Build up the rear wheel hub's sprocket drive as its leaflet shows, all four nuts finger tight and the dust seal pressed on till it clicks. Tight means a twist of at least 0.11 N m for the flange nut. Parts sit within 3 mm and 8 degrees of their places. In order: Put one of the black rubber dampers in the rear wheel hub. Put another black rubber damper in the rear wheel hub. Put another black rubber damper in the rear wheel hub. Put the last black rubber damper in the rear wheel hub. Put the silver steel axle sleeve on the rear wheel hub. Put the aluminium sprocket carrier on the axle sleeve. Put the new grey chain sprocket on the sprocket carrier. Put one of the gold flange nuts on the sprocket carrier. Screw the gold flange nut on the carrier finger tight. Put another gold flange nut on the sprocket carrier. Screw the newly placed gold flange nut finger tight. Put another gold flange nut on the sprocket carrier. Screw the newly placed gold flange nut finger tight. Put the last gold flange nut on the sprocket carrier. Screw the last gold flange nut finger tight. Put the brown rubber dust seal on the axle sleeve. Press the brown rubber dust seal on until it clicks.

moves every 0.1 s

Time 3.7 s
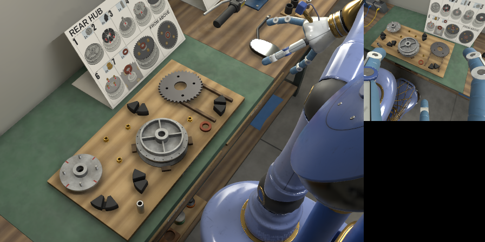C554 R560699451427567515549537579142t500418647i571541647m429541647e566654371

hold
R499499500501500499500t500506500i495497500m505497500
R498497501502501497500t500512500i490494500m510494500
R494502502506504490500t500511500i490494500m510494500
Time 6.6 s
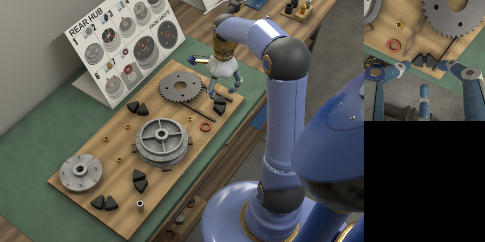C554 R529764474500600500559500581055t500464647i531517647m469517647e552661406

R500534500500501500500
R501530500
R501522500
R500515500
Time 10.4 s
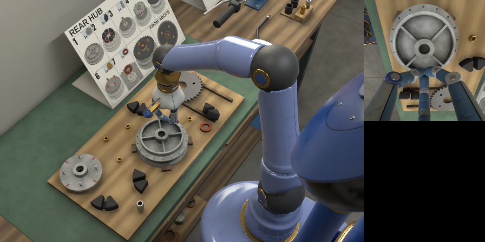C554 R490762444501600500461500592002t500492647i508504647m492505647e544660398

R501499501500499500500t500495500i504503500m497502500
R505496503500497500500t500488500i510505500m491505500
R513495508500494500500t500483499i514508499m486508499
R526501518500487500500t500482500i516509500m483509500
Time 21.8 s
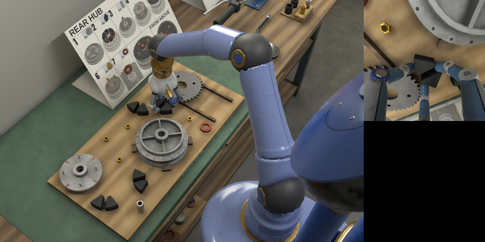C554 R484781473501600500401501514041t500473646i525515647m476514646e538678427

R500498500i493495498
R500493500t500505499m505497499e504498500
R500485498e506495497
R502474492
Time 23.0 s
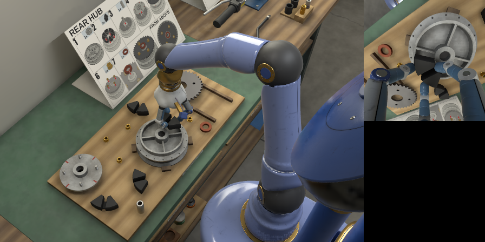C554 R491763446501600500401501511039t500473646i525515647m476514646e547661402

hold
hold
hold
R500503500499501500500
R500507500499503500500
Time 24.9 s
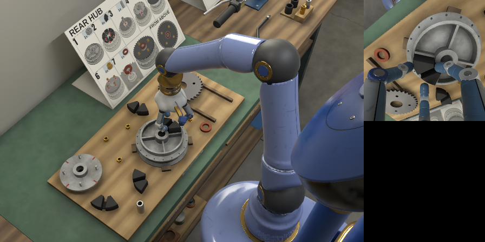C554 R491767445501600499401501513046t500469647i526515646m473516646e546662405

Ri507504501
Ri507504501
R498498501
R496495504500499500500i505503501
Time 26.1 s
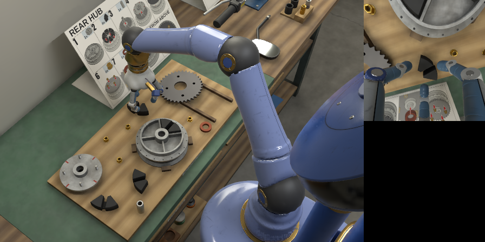C554 R467771469501600499401501489052t500466647i530517647m471517646e530681427

R492506509501497501500
R497503503
hold
hold
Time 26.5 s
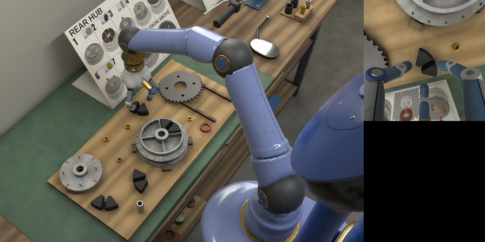C554 R464773472501600499401500486052t500466647i530517647m471517646e528684429

hold
R500505500t500498500i501501500m498501500
R500510500
R500512500e501505505
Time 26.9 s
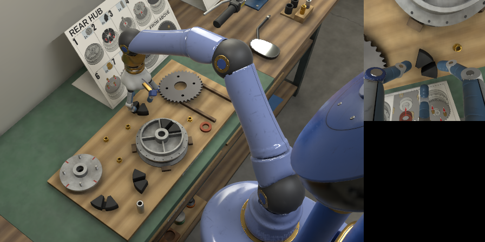C554 R464775472500600499401500486054t500465647i530518647m470517646e528685429

R500512500
R500512500
R500511499
hold
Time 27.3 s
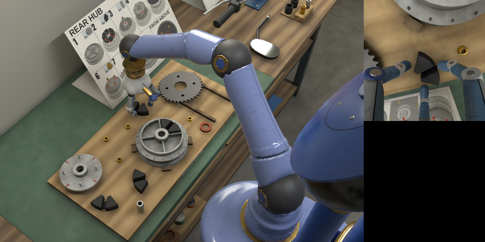C554 R464780471501600499401500487055t500464647i531518647m469518646e527687431

R500501500
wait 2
Rt500503500i497498500m502499500
Rt500505500i495497500m504498500
Rt500505500
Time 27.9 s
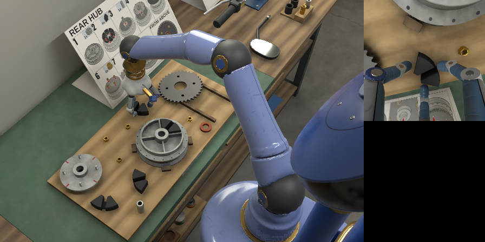C554 R464781471500600499401500486051t500467647i529517647m470517646e527687431

Rt500505500i495497500m504498500
Rt500505500i495497500m504498500
Rt500505500i495497500m504498500
Rt500500499i499499499m504498500
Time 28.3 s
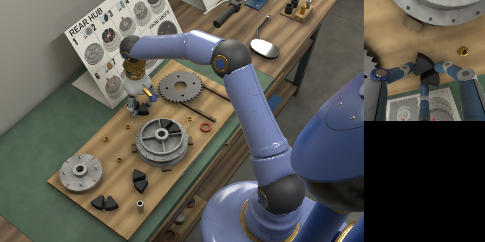C554 R464781471500600499401500486042t500472647i525515648m474515647e527687431

Rt500503499i495497498m503498499
Rt500506498i492495497m506496498
hold
R500499500m505497498
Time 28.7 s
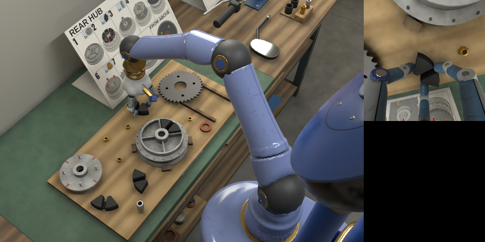C554 R464781471500600499401500486040t500472647i524514647m475514647e527687431

R500492500t500504499i494496498m505498498
R501483498i495497498m504498498
R505473488501502500500
R509466475500504500500
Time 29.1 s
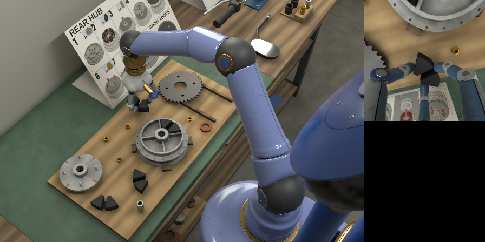C554 R465774469500600500401500488041t500472647i524514647m475514646e529683428

R513467462500506500500i495496498
R517475453500507499500i494495498m505498499
R519482448499508499500t500505498i493495497m506497498
R519487447499508500500
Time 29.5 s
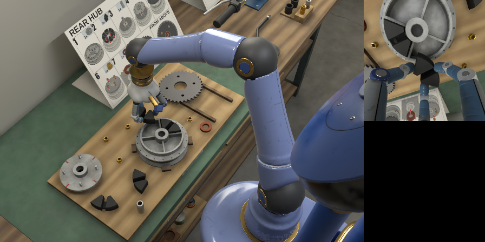C554 R473762447500600501400500500040t500472647i524514647m475514646e537668412

R519494448499508500500
R518501452499508499500
R512506467498506499500
R507508483
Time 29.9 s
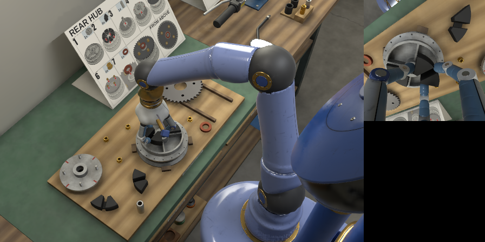C554 R479762430500600500400500509040t500472646i524514647m475514646e543660398

R503506493
hold
hold
hold
R500504500500501500500
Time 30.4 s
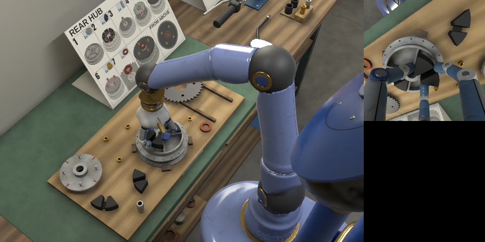C554 R479763429500600500400500509040t500472646i524514647m475514646e543660398

R499508500500502500500
R499510500
R500510500
R500509500
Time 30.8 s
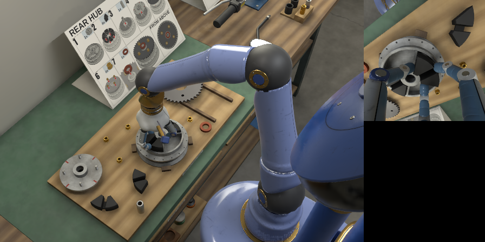C554 R479768429500600500401500511040t500472646i524514647m475514646e541661400

R500508500
R500505500
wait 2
Rt500503499i497498499m503499499
Rt500501500i499500500m500500501
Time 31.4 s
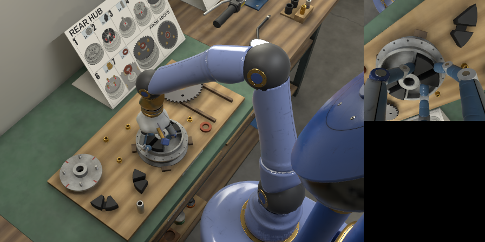C554 R479770429500600500401500511040t500472646i524514646m475514646e541661401

Rt500499500i501501500m499501500
Rt500498500i502501500m498501500
Rt500498500i502501500m497501500
Rt500497499i503502500m496502500
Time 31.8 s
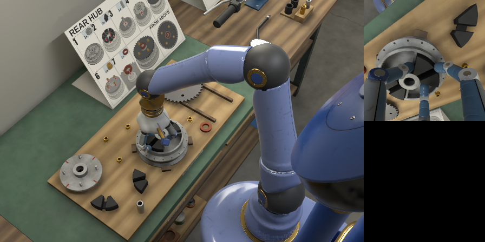C554 R479770429500600500401500511043t500470647i525514646m474515646e541661401

Rt500497500i504502501m495503501
Ri505503501
Ri505503501
Ri505503501m501500500
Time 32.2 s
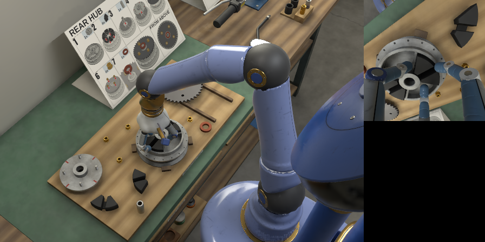C554 R479770429500600500401500511049t500467647i526515645m470517646e541661401

R500496498500501500500i506503502
R499489495500503500500m502499500
R494487484500511499500i501501501m501499500
R487490465500525499500t500499500i499500500
